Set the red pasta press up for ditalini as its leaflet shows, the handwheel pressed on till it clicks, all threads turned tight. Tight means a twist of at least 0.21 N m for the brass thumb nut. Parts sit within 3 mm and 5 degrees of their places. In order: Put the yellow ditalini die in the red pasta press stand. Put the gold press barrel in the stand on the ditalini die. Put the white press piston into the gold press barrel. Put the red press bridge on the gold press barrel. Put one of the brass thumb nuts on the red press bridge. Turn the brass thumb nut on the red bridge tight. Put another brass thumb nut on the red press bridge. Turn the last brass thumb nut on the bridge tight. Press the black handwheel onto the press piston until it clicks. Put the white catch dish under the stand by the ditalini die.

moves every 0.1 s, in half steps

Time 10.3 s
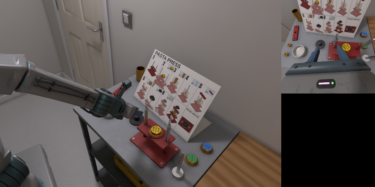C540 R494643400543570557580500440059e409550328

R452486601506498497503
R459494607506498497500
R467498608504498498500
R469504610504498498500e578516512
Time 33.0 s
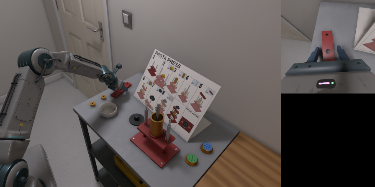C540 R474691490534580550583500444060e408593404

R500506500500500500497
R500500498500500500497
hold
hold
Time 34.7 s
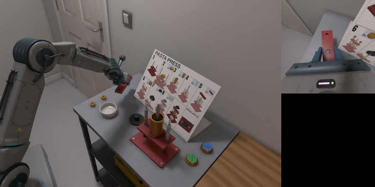C540 R480668475520580557595499468039e421574385

R529422425500468502500
R529422425500468500500
R528424423500468500500
R530426421500468500500
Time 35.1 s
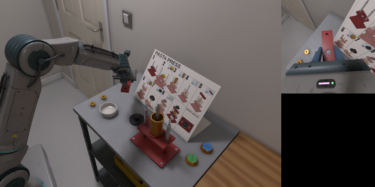C540 R485652459506580560599500490039e427565369

R532426420500470500500
R532426422500470500500
R530428421500472502500
R532428420500472502500
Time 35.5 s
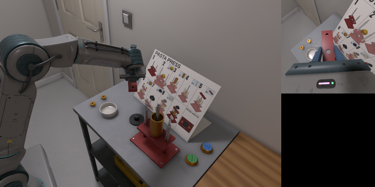C540 R492637443494580560599500510039e429561358

R534430418500472500500
R536434416502470500500
R537440412502468500500
R539444410500468500500
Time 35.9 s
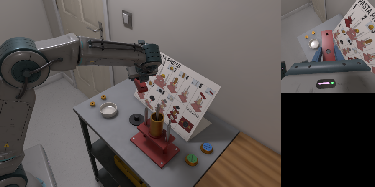C540 R499624425482579558595499531039e432560351

R541452407500468502500
R545458405500466502500
R548470403500464502500
R550478400500462500500
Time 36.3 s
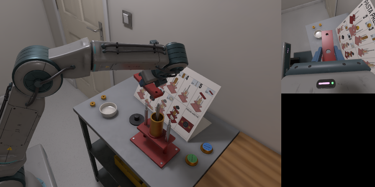C540 R508617406468579552585500553039e441563347

R549492407500464500500
R546506415500468500500
R532520438500476502500
R515526470
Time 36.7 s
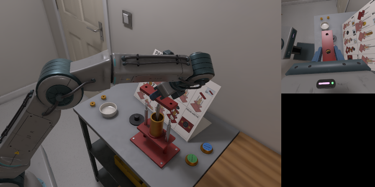C540 R516619391458579545573500569039e453570344

R503522494500496500500
R498516502
R500508500
hold
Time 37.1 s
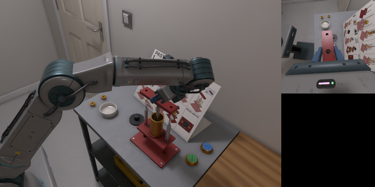C540 R516622391458579544572500569039e454571344

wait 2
R504500500
R506502499498500500500
R506508499
R502512500
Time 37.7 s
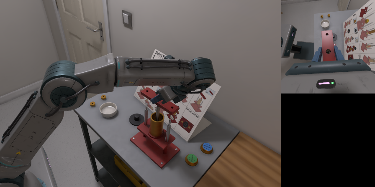C540 R516623391458579544572501569039e455572345

R500518498
R500522498
R500528500
R500534500
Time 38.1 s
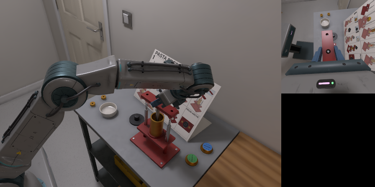C540 R517627390458579544572500569039e456572345

R498536500
R500536498
R500530498
R500524500
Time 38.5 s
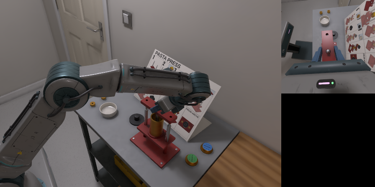C540 R516635390458579544572500569039e456573345

R500522500
R500520500
R500514498
hold
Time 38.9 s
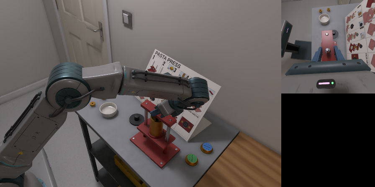C540 R516639390458579544572500569039e457573346

hold
hold
R500498502
R500500502
R500508502
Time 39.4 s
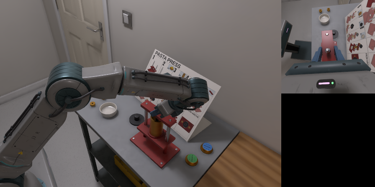C540 R516639391458579544572500569039e457573346

R500516500
R500518500
R500516500
R500510500
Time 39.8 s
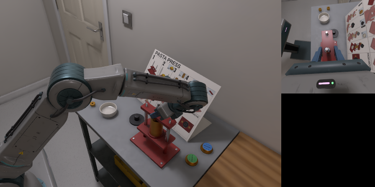C540 R516643391458579544572500569039e458574346

hold
hold
hold
R500500500500500500512
hold
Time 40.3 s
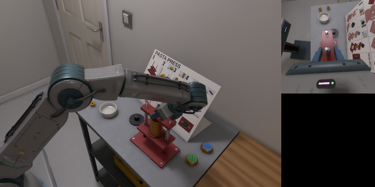C540 R516643391458579544572500569048e458574346

hold
hold
R505490493
R514472482
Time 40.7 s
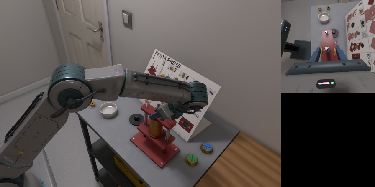C540 R517642390458579544572500569051e458574346

R518452480500496498500
R511436487498486498500
R485440512498468496500
R452460541495446494500
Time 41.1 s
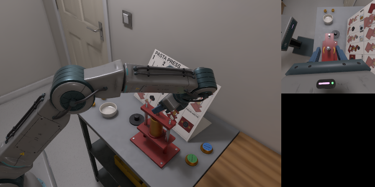C540 R517630389453581536561500579051e459575346

R428480564495430490500
R419494569495418488500
R418506565497412486500
R422520562497406486500
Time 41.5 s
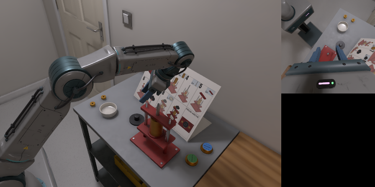C540 R501630403449586504507500600051e454575356

R424532560500404484500
R427544558504400483500
R433552551507398485500
R437562551509398487500
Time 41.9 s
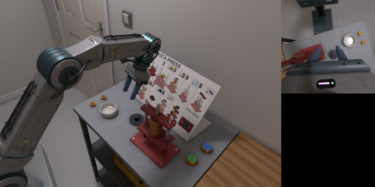C540 R486640415467591475439500580051e445573366

R441568550511398489500
R443570550513396491500
R445572554515396492497
R446572560518396496500
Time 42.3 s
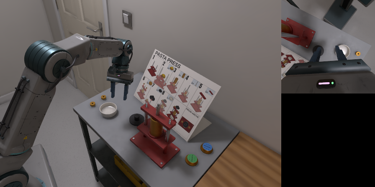C540 R475655426494595470402500518048e437571370

R446568566518394500500
R447564572518394502500
R447560576517394504500
R448556580515394509500
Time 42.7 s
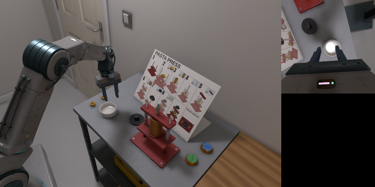C540 R464667441510598484416500445048e434571373

R448552582513394513500
R450552585512394515500
R452546585508394515500
R454542585506398516500
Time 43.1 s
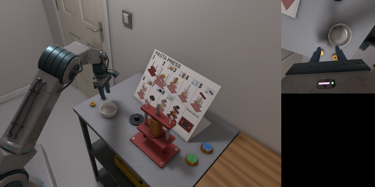C540 R454678458507600497477499403048e439579380

R463534574503412514500
R476526557501434512500
R485514534501460508500
R493506515500482504500
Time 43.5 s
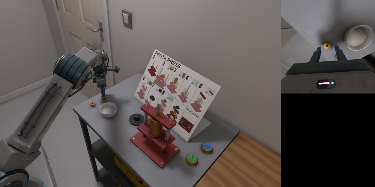C540 R449682469500600500518500402048e444590387

hold
hold
hold
R498522502502502500495
R496544502
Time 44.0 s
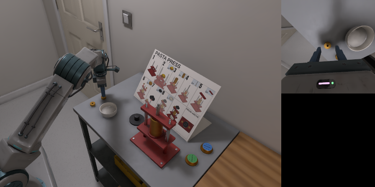C540 R449683469500600500519500402048e445591387

R496554502500500500500
R498544502
R500526500
hold
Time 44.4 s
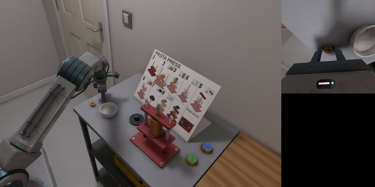C540 R448692469500600500519500402043e445595390

hold
R500498500
R500498500500500500472
hold
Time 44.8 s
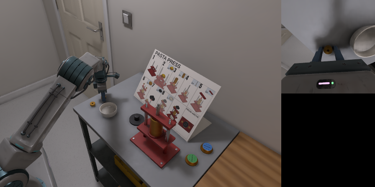C540 R448693469500600500519500402029e445595390

hold
R500500500
R500496500
R500476500
R506452495
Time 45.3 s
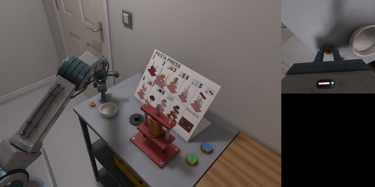C540 R448690469500600500519500402028e445594390

R522432476
R542426456
R554424442
R558428438
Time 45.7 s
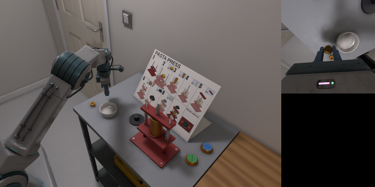C540 R457675460500600501519501402028e447585380

R560430436498498500500
R560432434
R560432434
R560434434
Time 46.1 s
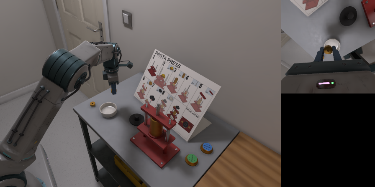C540 R469661447500600500520500402028e448576367

R561434431
R559434432
R559436432
R559438432500498500500
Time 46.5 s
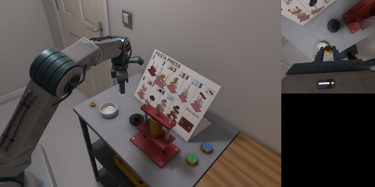C540 R481647433500600500520500402028e448569355

R561438429
R561438427
R561440427
R561442427498500500500
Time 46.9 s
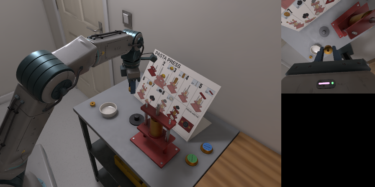C540 R494635418500600501521501402028e446565345

R561446423
R560448421
R562450421500498500500e508498461
R562454421
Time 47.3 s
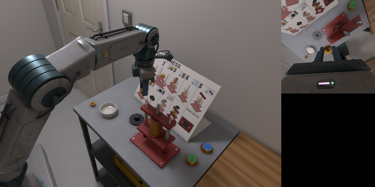C540 R506624402500600500522500402028e446564337

R566462417
R566470417
R568488417498498500500
R566510419
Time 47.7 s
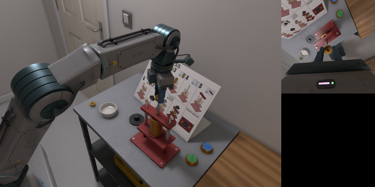C540 R520620384500600500523500403028e450565331

R556538436
R540556456500500500500
R520554480
R507538493
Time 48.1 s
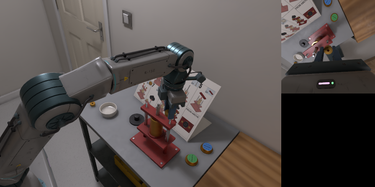C540 R527630376499600500523500403028e454568327

R500520498
R500510500
R500504500
hold
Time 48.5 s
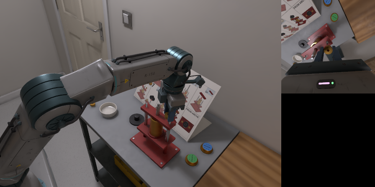C540 R527632376499600500523500403028e454568327

hold
R509504505502498498500
R517512508504498496500
R515516507504500496500
R506518501
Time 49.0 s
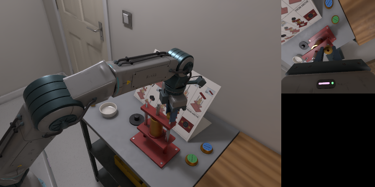C540 R529634377501600501523501403028e455569327

R500518500
R500520500
R500524500
R500524500
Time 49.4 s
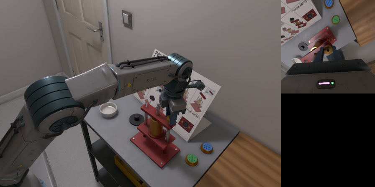C540 R529638377502600501523501403028e456569326

R500516500
hold
hold
R500502500500544500500
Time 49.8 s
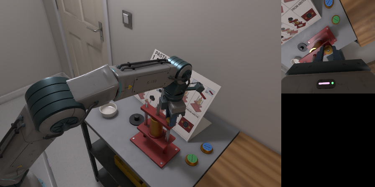C540 R529640377502600502523501403028e456570326

R500502500502588502500
R500502500502610502500
R500502500502612502500
R500502500502614500500
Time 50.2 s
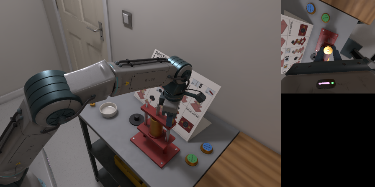C540 R529640377502600501466502406028e454568330

R500502500504614500500
R500502500504612500500
R500502498504612502500
R500502498504612502500
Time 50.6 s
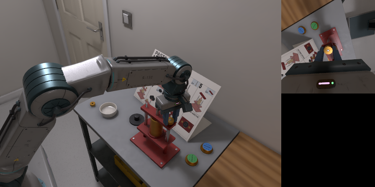C540 R529640377502600501405502469028e452567335

R500502500502612502500
R500502500502612500504
R500502500502612500500
R500502500504612502500
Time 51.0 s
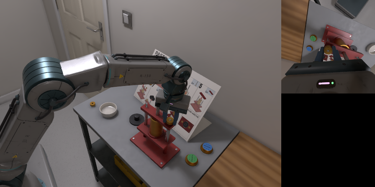C540 R529640377502600501411502546027e449566339

R500502500504612502500
R500502500502612502500
R500502500502612502500
R500502500504612502500
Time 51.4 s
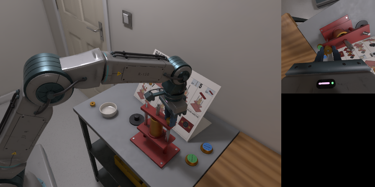C540 R529640377502600500471500596027e448566343

R500500500504612502500e495500511
R500500500504612502500
R500500500504612502500
R500500500504612502500
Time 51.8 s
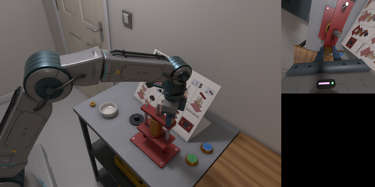C540 R529640378502600501547499588027e446566346

R500500500504612502500
R500500498504612502500
R500500498502612500500
R500500498502612500500
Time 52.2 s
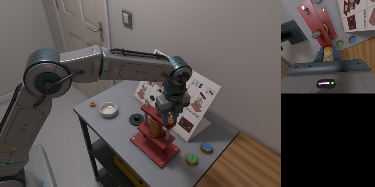C540 R529640378502600501596498528027e445566350

R500500498502612502500
R500500498502612502500
R500500498502612502500
R500500498502612502500
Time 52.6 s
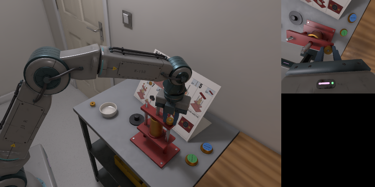C540 R529640378502600501587499451027e444567354

R500500498502606502500
R500500498502568502500
R500500498500528500500
hold
